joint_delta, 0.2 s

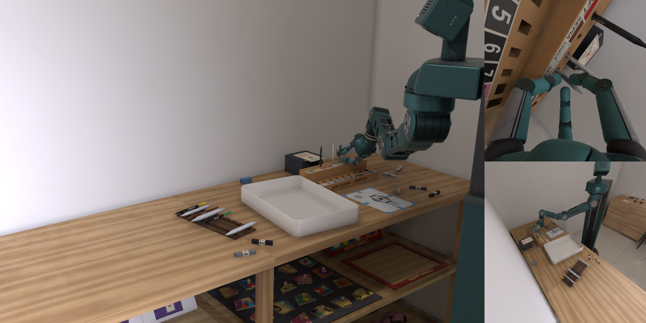R joints 56 58 50 12 -95 -43, 552 -499 103, 82 -16 -55, 54 -10 84, 15, tips 0 -16 152, 14 8 152, -14 8 152. Torso joints 562. Base. Camera -366 1491 747, 55 -78 -30, -81 -58 0

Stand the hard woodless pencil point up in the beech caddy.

R528494564464425471500i500500500m500500500 B500500500
